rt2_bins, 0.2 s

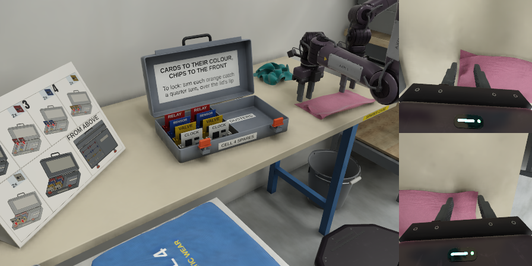R 419 -91 24, 0 -1 -100, 3 -100 1, 52. L 423 145 41, 0 0 -100, 0 -100 0, 36. Base. Camera -406 1101 638, 73 -44 -53, -52 -86 0

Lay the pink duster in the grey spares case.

0 128 128 142 128 128 128 134 128 129 146 128 128 128 172 128 128 128
